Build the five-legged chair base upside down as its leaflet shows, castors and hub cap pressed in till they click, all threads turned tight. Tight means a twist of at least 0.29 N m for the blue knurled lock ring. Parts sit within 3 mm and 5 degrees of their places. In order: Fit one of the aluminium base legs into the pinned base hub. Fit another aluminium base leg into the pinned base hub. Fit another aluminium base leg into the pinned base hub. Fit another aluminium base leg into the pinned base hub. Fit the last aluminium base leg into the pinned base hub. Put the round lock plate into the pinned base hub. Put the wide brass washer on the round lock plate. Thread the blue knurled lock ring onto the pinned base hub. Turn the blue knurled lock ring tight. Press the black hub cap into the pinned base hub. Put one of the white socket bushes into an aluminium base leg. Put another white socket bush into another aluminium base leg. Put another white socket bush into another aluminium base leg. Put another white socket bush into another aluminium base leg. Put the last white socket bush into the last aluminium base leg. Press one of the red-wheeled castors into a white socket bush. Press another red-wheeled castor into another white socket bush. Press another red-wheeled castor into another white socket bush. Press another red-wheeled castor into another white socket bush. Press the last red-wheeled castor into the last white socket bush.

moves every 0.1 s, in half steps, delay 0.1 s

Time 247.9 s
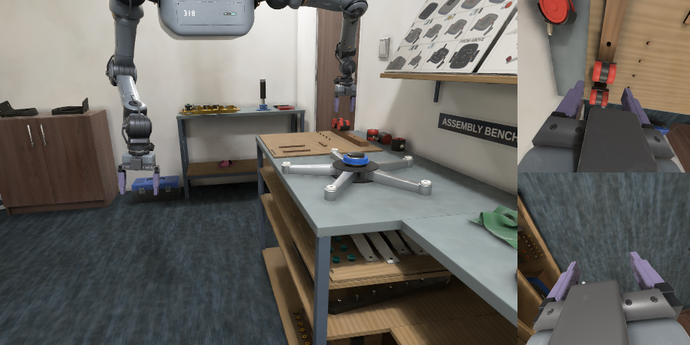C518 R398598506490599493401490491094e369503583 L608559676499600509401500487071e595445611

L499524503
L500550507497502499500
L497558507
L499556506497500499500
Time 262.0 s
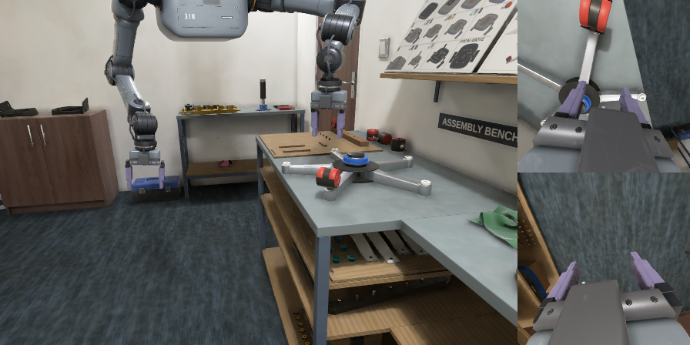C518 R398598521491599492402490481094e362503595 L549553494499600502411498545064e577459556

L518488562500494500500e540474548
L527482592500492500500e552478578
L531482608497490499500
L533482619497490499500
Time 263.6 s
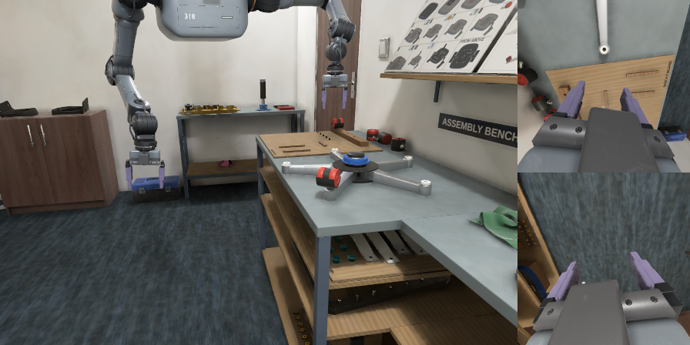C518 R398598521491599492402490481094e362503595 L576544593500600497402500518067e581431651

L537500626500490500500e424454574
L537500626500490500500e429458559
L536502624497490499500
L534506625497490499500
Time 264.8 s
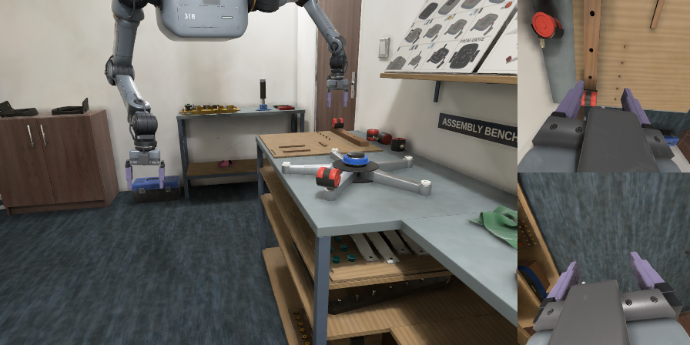C518 R398598521491599492402490481094e362503595 L599554676500600494400500496070e554421675

L530538604500490500500e513564499
L525532581499494498500e504566502
L515524554502496499500e496556505
L508512528502496499500e494530502
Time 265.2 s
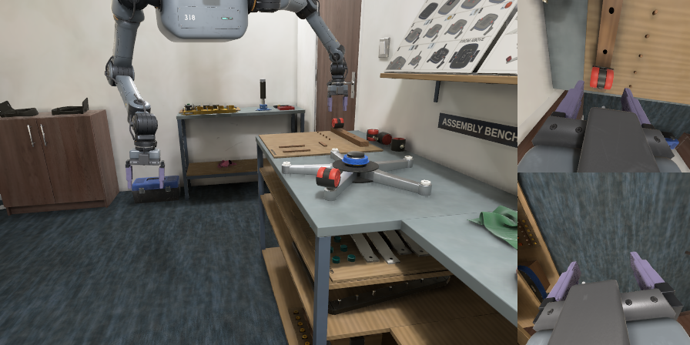C518 R398598521491599492402490481094e362504595 L605561697501600492400500490070e557435675

L503504508e499510503
Le498500501
hold
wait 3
L501500497
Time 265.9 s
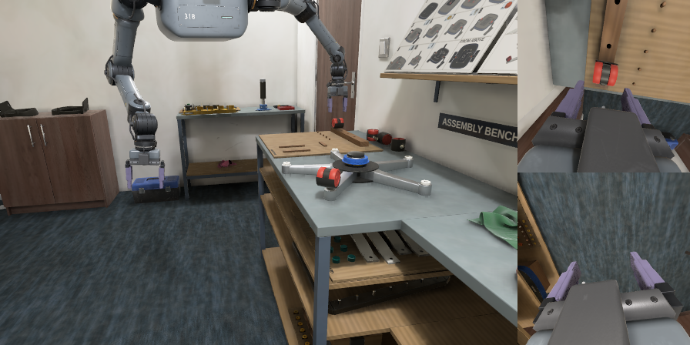C518 R398598521491599492402490481094e362503595 L606562699501600493401501489070e556439676

hold
hold
hold
L501520497513500501500e506516498
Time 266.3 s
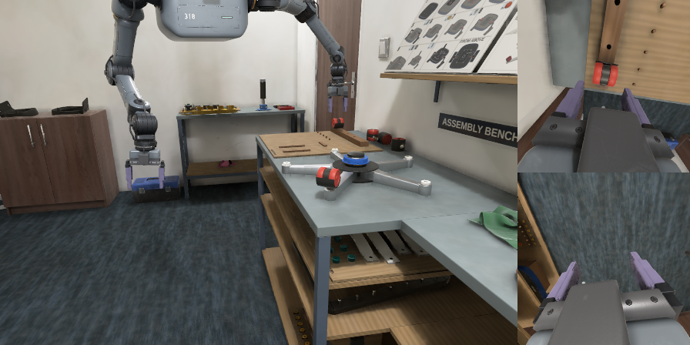C518 R398598521491599492402490481094e362503595 L606562698501600493401501489070e556439676

L501540494524500504500e506536494
L502546492518502503500e494556499
L499546498508500502500e486570500
L496544505e485568495
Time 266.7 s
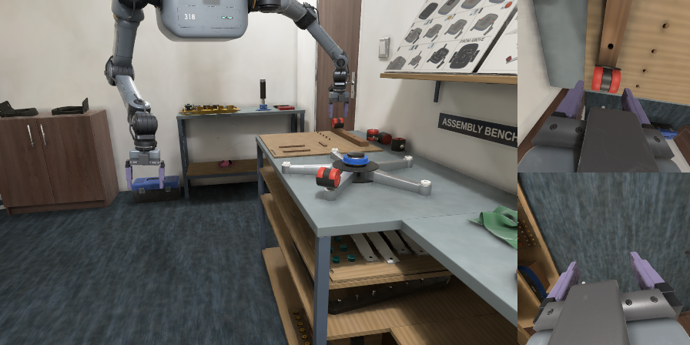C518 R398598521491599492402490481094e362503595 L606570697500600505401500489070e556446675

L498538501e488560493
L500530500e490546492
L501522502e496532490
L499512503e498516494
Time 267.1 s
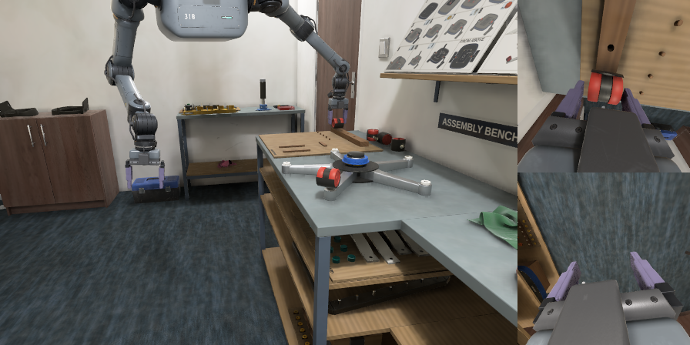C518 R398598521491599492402490481094e362503595 L606578698499600505401500489070e553459674

hold
hold
L502500499500500500460
L502500499500500500460
L500500500500500500460
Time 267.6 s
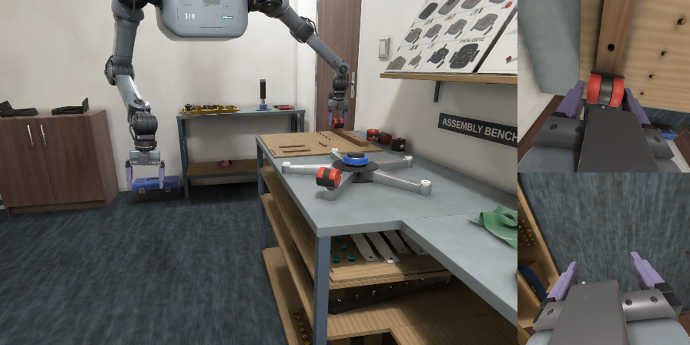C518 R398598521491599492402490481094e362503595 L606579698499600506401500489070e553461673

L500500500500500500460
L500500500500500500460
L500500500500500500490
L500500500500500500490
L500500500500500500490
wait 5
L500472500e488482515
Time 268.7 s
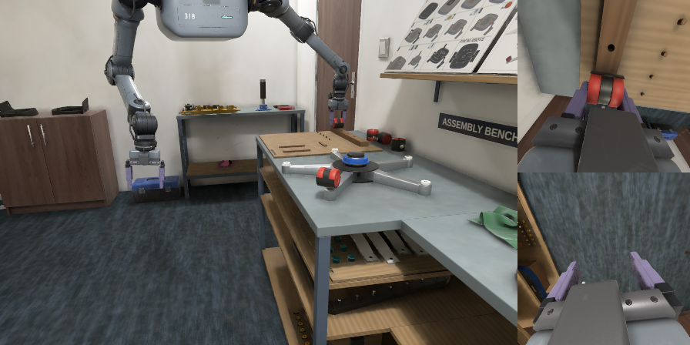C518 R398598521491599492402490481094e362503595 L606579698499600506401500489053e553461673

L500444493500502500500e477460527
L496432464500510500500
L489436431498520501500
L479452400497530502500
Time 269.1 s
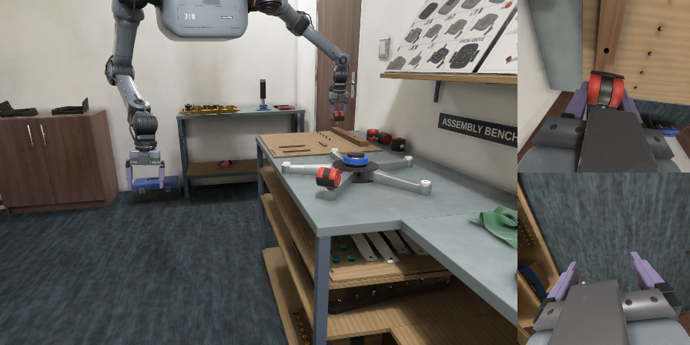C518 R398598521491599492402490481094e362503595 L605567692500600506400500494053e549453678

L473468380497536502500
L468478371499540503500
L462482370499540503500e503484501
L456486371497540502500e503496498
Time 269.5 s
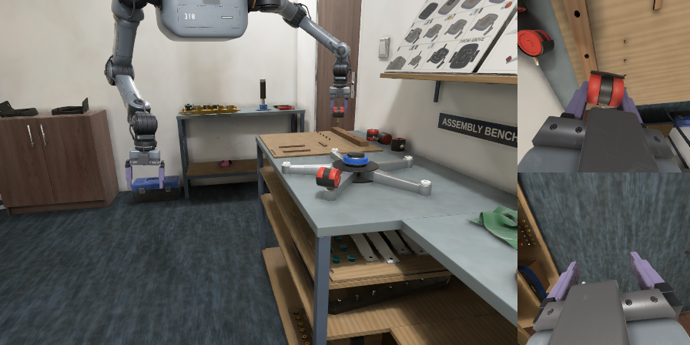C518 R398598521491599492402490481094e362503595 L599560666500600506403499523053e546444681

L449488376497540502500e515494493
L445492376497540502500e524496489
L442494378498538504500e534506483
L438494380499538503500e545512474
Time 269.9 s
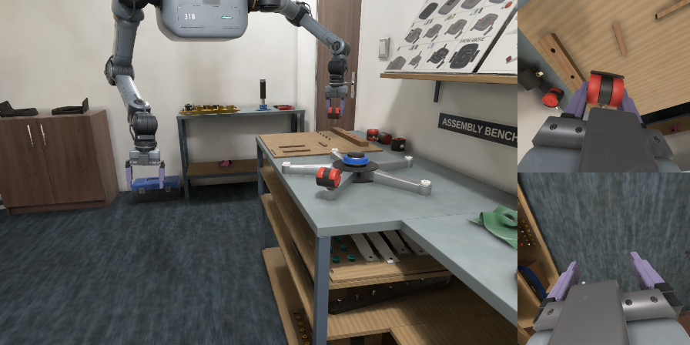C518 R398598521491599492402490481094e362503595 L588558638500600504414498551053e548442680

L434498381498538501500e552516467
L430500383497538502500e564516455
L432500385498538501500e588508430
L434500385498538501500
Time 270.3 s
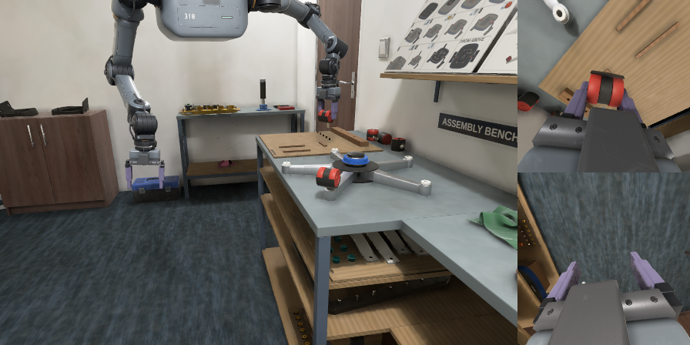C518 R398598521491599492402490481094e362503595 L573558612500600503433498574053e561446672

L435500390499536503500
L441498403499532503500
L449498412498530501500
L449502416498528501500e566478328
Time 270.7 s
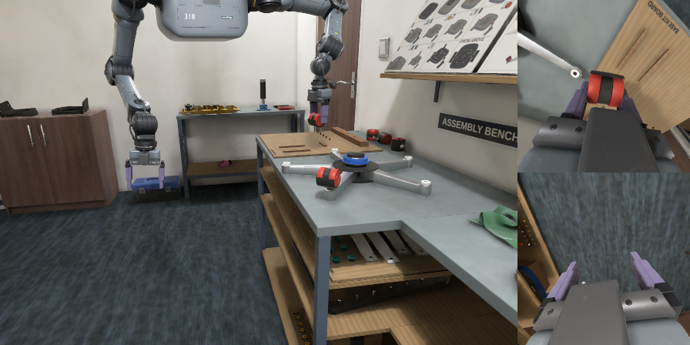C518 R398598521491599492402490481094e362503595 L559558588500600503455498589053e585444645

L436504410498532501500e540504325
L424508399498536501500e518534330
L415512395499536503500e496552337
L410514396498538501500e477552337
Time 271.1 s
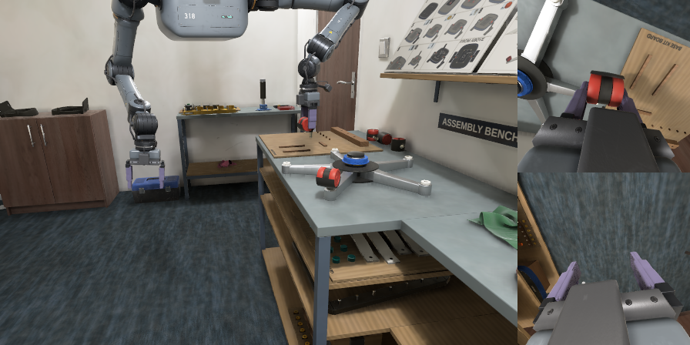C518 R398598521491599492402490481094e362503595 L544559567500600502479499598053e595445606

L409516401498538501500e455542336
L407520405498538501500e438538347
L406522413498536501500e429534365
L408522423498532501500e424528385
